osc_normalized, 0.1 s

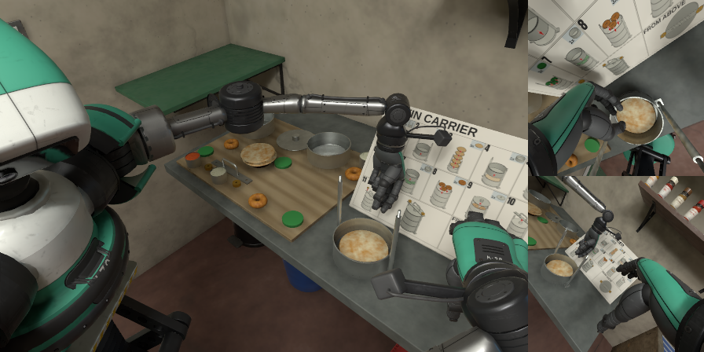R 651 38 278, 8 38 -92, 20 90 39, 96, tips 15 -12 123, 21 106 124, 4 106 125, -13 107 122, -28 104 102. L 587 339 123, -40 -58 -71, -40 -59 70, 18, tips 15 -30 125, 24 -63 125, 6 -63 125, -10 -40 66, -21 -39 59. Base. Camera 483 -313 706, -19 78 -60, 98 16 -10

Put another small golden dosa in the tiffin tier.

[0.000, 0.000, 0.000, 0.000, 0.000, 0.000, -1.00, 0.000, 0.000, 0.000, 0.000, 0.000, 0.000, 0.000, 0.000, 0.000, 0.000, 0.000, 0.000, 0.000, 0.000, 0.000, 0.002, 0.001, 0.054, 0.000, 0.000, 0.000, 0.63, 0.000, 0.000, 0.000, 0.000, 0.000, 0.000, 0.000, 0.000, 0.000, 0.000, 0.000, 0.000, 0.000, 0.000, 0.000, 0.000, 0.000, 0.000]
